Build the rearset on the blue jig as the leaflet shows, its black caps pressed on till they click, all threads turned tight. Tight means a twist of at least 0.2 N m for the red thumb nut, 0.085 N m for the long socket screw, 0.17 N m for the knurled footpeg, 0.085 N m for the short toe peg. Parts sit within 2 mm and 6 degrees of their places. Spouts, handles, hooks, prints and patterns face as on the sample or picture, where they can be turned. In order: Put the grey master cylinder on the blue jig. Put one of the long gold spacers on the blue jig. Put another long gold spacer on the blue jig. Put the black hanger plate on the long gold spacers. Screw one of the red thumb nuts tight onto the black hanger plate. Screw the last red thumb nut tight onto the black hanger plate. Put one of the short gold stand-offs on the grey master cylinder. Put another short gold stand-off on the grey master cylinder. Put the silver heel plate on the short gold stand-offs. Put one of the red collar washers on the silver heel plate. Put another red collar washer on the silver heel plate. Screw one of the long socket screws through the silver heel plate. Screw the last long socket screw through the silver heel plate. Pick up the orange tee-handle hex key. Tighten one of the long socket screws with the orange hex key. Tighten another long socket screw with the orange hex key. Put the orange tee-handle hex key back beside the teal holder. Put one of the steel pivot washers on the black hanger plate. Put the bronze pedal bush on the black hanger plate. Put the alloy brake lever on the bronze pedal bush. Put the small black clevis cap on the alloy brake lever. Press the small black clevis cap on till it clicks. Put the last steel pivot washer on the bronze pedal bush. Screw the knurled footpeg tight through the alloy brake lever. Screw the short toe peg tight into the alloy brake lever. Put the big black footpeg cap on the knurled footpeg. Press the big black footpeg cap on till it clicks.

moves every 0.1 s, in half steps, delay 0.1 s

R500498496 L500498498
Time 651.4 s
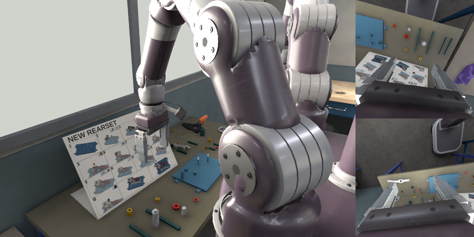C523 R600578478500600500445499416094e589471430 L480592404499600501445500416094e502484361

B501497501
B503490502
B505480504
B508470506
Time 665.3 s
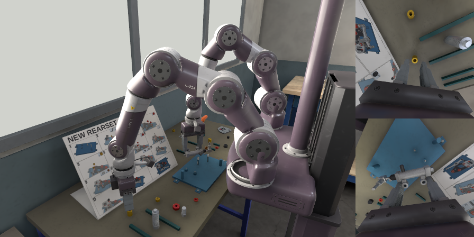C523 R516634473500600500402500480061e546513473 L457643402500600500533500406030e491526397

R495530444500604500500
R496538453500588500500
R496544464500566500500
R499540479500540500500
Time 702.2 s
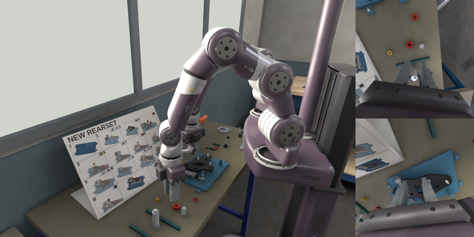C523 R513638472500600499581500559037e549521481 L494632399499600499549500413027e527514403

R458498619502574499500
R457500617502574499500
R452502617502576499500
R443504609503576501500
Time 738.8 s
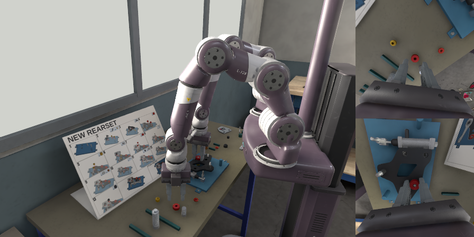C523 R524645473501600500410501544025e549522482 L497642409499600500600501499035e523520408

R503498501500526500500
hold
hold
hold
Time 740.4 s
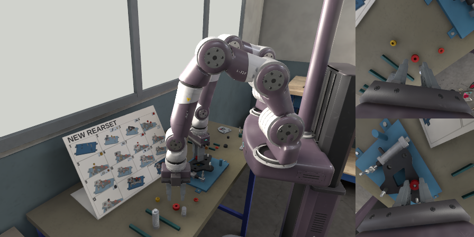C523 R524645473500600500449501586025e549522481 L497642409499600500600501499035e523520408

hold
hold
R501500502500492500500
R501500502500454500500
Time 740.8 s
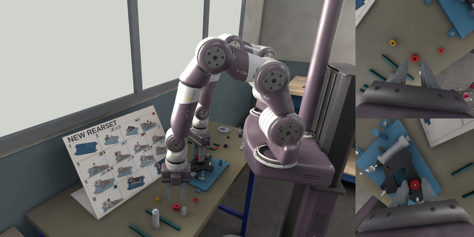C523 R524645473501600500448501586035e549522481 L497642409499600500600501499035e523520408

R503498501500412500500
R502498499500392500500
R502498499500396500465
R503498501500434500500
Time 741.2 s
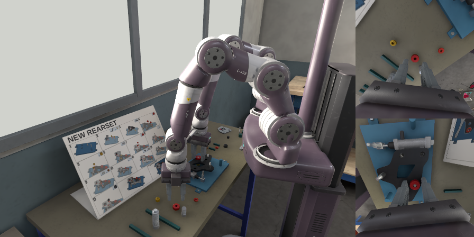C523 R524645473501600500408501538035e549522481 L497642409499600500600501499035e523520408

hold
hold
R503498501498504501500
R503498501498526501500
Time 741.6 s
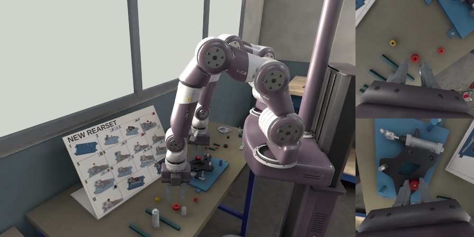C523 R524645473501600500402501520025e549522481 L497642409499600500600501499035e523520408

R503498501500552500500
R503498501500566500500
R503498501500562500500
R503500501500538500500
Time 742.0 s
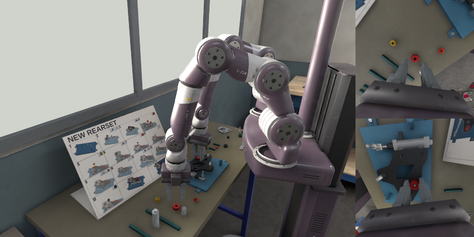C523 R524645473500600499416501554025e549522482 L497642409499600500600501499035e523520408

hold
R503500501500504500500
hold
R503500501500502500510
hold
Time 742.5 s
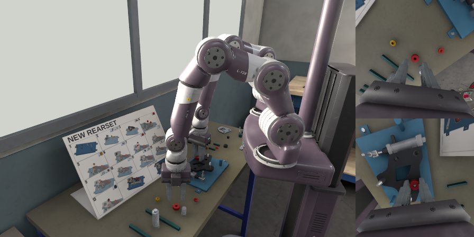C523 R524645473500600500422501563025e549522482 L497642409499600500600501499035e523520408

hold
R502498499
hold
hold
hold
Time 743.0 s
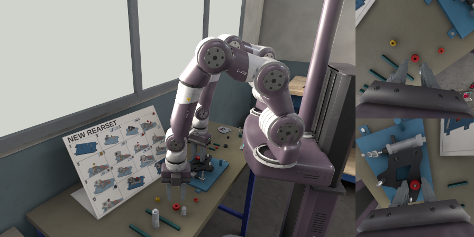C523 R524645473501600500423501563035e549522481 L497642409499600500600501499035e523520408

R501484502 L503514501
R500470506 L503532503
R493466533 L503542503
R484470566500498500500 L503544501
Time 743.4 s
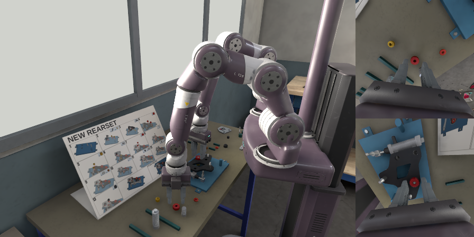C523 R524641474500600500423501563035e551520482 L497647409499600501600501499035e521523408

R476482593 L501534502
R471494609502498499497 L501520502498500501465
R471500614502498499500 L503508501
R470502617503496501500
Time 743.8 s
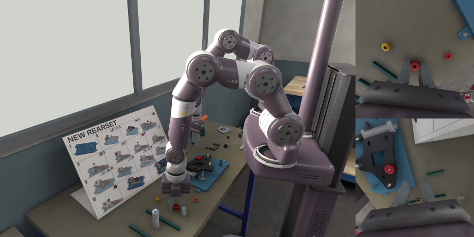C523 R518638494501600499422501562032e550518494 L497653409499600500600501499025e517529409

R469504615
R469504615502498499500
R469504615502498499500
R471504614503496501497
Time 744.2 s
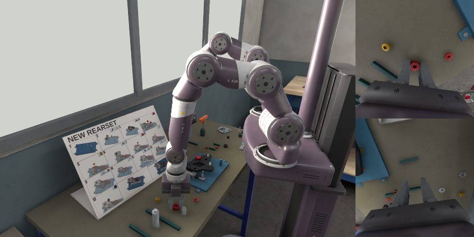C523 R511639519501600499421502561032e547521509 L497653409499600500600501499025e517529409

R471504614
R471504614503498501500
R469508610503498501500
R472512605
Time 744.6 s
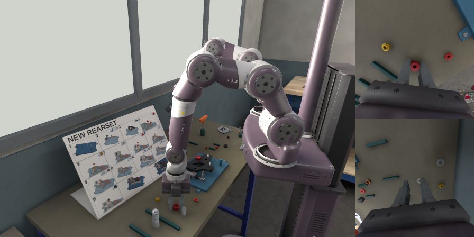C523 R504640543501600499419501559029e545528523 L497653409499600500600501499025e517529409

R477516590503498501500
R482518571
R489518545501498502500
R493516522
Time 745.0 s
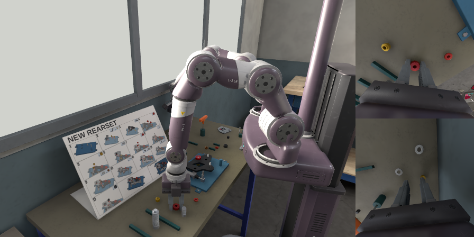C523 R499644560500600499419501558029e543537534 L497653409499600500600501499025e517529409

R498510507
hold
hold
hold
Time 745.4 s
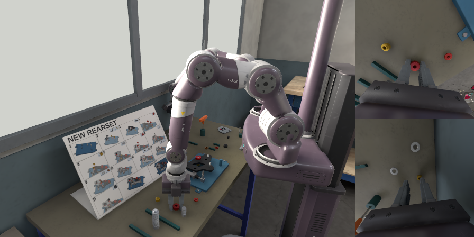C523 R498646562500600499418500558029e542540536 L497653409499600500600501499025e517529409

hold
hold
R499498498
hold
hold
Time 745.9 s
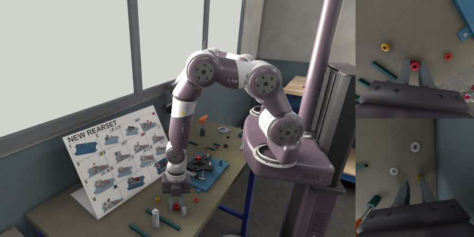C523 R498646562500600499418500558029e542540535 L497653409499600500600501499025e517529409

hold
L502486499
L503468501
R502498499 L503436503
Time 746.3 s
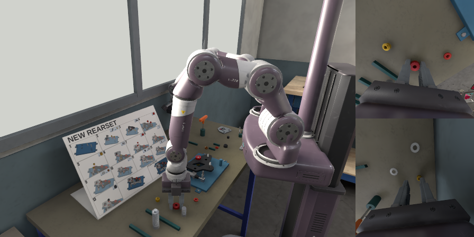C523 R498646562500600499418500558029e542540535 L497652409499600500600501499025e517528409

L507414508500498500500
L523418538500494500500
L540434570501492497500
L550458592501492497500
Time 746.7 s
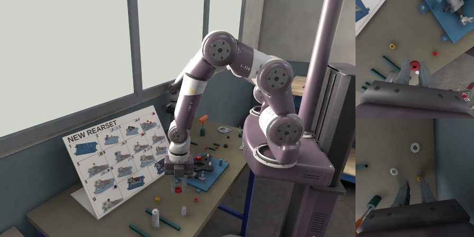C523 R498646562500600499418500558029e542540535 L500636415498600499600502502025e527516411

L556476601502490499500
L556488603502490499500
L558494602502490499500
L559496604502490499500
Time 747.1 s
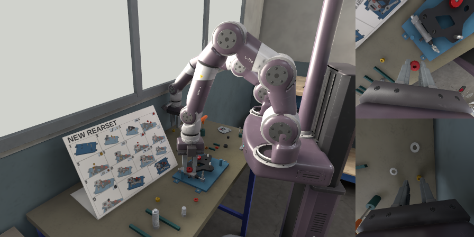C523 R498646562500600499418500558029e542540535 L512631437498600499600502509025e537510423

L558494602504490499500
L558494602503490497500
L558498602503488497500
L557504600502488499500
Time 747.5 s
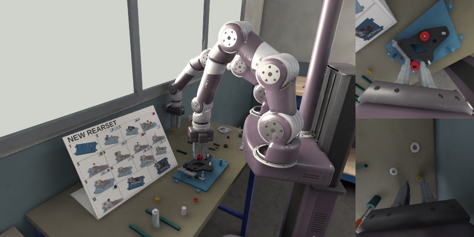C523 R498646562500600499418500558029e542540535 L524630459499600499599501516025e545510436

L553510593502490499500
L544522575504492499500
L534532556
L520530531
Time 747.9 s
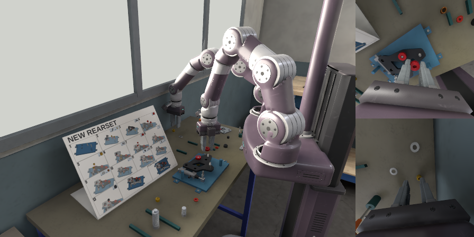C523 R498646562500600499418500558029e542540535 L534634478499600500597501523025e551515448

L509524512502498499500
L503514501
L502504499
hold
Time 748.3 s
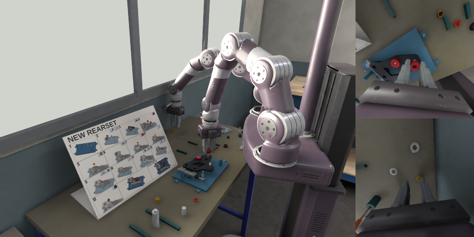C523 R498646562500600499418500558029e542540535 L535638480500600501597500524025e551519453

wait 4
L501500497
L500502496
L500506496
L501508497
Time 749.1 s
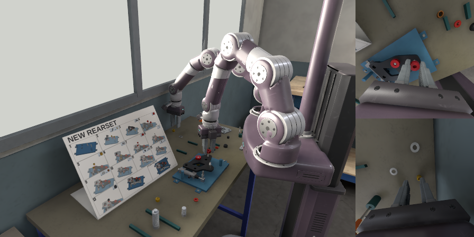C523 R498646562500600499418500558029e542540535 L535639481500600501597500524025e551519453

L502508499
L501506497
L501506497
L501504497
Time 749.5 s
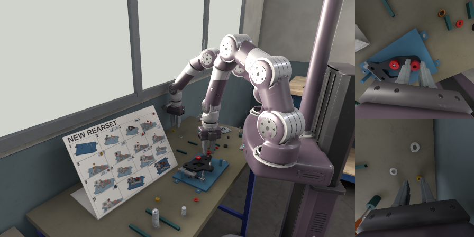C523 R498646562500600499418500558029e542540535 L535641481500600501597500524025e550521454

L501504497
L501504497
L501504497
hold
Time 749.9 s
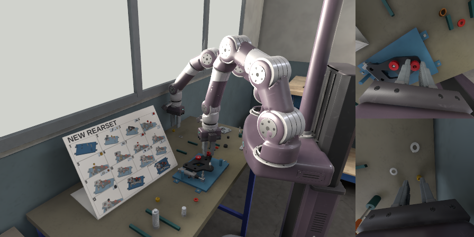C523 R498646562500600499418500558029e542540535 L535642480500600501597500524025e550522455

hold
L501500497500550500500
L501500497500598500500
L501500497500616500500
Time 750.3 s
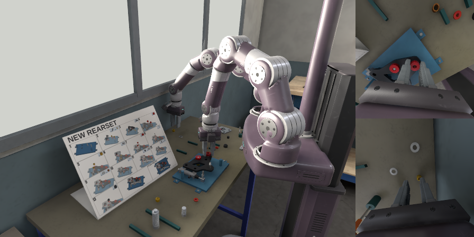C523 R498646562500600499418500558029e542540535 L535642480500600501600500499025e550522455

L501500497500618500500
L501500497500620500500
L501500497500618500500
L501500497500620500500
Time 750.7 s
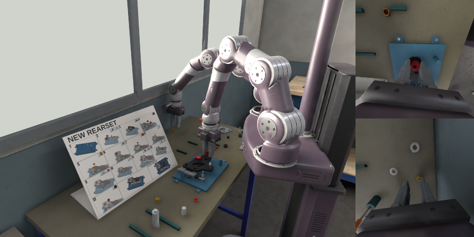C523 R498646562500600499418500558029e542540535 L535642480500600500563501422025e550522455

L501500497500618500500
L501500497500618500500
L501500497500620500500
L501500497500620500500
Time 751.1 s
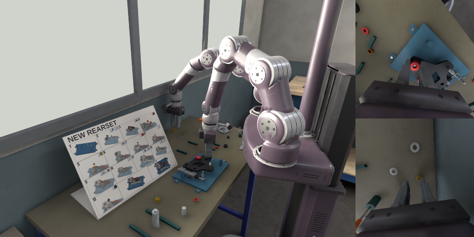C523 R498646562500600499418500558029e542540535 L535642481499600501479500402025e550522455

L501500497500618500500
L501500497500620500500
L501500497500620500500
L501500497500618500500
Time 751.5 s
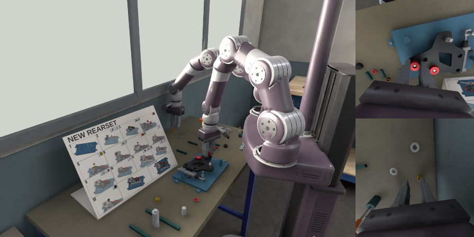C523 R498646562500600499418500558029e542540535 L535642481499600501411500455025e550522455

L501500497500618500500
L501500497500618500500
L501500497500618500500
L501500497500620500500
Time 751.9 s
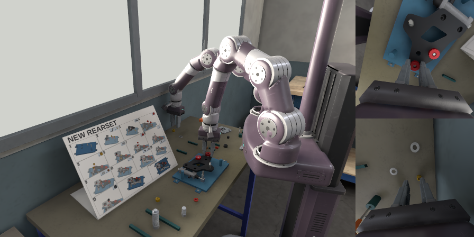C523 R498646562500600499418500558029e542540535 L535642481499600501408499540025e550522455

L501500497500620500500
L501500497500620500500
L501500497500618500500
L501500497500618500500
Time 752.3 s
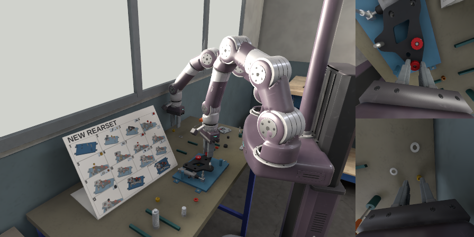C523 R498646562500600499418500558029e542540535 L535642481500600501474499597025e550522455

L501500497500618500500
L501500497500620500500
L501500497500610500500
L501500497500570500500
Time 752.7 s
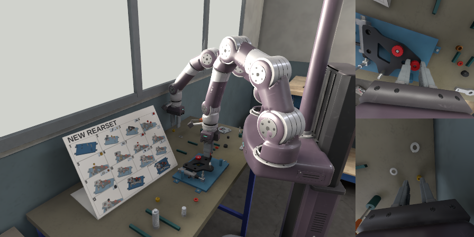C523 R498646562500600499418500558029e542540535 L535642481500600501558499582025e550522455

hold
hold
hold
L501500497500500500510
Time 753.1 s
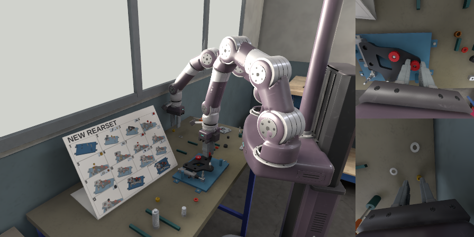C523 R498646562500600499418500558029e542540535 L535642480500600501573500568025e550522455

L501500497500500500509
hold
hold
L502498499500474500500
L502498499500428500500
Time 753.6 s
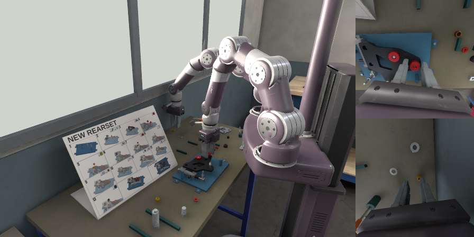C523 R498646562500600499418500558029e542540535 L535643480500600501573500568034e550522455

L501498497501394502500
L501498497501384502500
L501498497500384500500
L501498497500384500500
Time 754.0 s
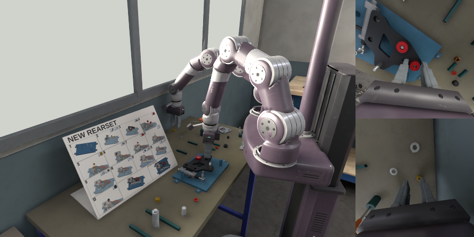C523 R498646562500600499418500558029e542540535 L535642481499600501514499599034e550522455

L499500498500384500500
L502500499500384500500
L501498497500382500500
L501498497500382500500
